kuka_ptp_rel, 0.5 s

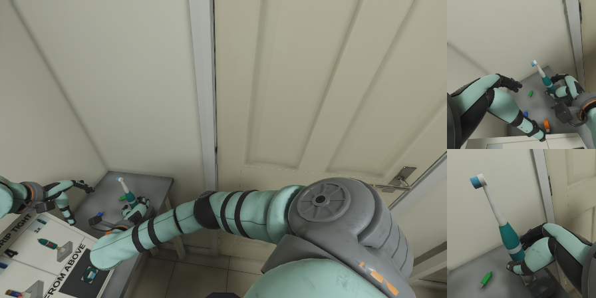R joints 49 9 -71 63 120 127 -40, 552 -102 104, 90 -8 -44, -9 -100 0, 34, tips 13 16 104, 18 63 105, 3 63 105. L joints 59 28 -44 84 82 -80 41, 535 10 235, -10 -14 -99, -79 62 0, 81, tips 13 10 103, 20 -89 104, 5 -89 105. Torso joints 414. Base. Camera 57 -61 676, 54 -55 -64, -71 -71 1

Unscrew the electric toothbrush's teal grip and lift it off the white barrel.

R: PTP_REL {A1 -0.11, A2 0.38, A3 -0.16, A4 0.85, A5 -0.24, A6 0.39, A7 -0.35}
R: GRIP(13.4)
R: SET_thumb({thumb_x 1.2, thumb_y 17.4, thumb_z -3.4})
R: SET_index({index_x 0.0, index_y -11.3, index_z -1.9})
R: SET_middle({middle_x 0.0, middle_y -7.2, middle_z -1.2})
L: PTP_REL {A1 0.02, A2 -0.02, A3 -0.03, A4 0.05, A5 -0.03, A6 -0.03, A7 0.08}
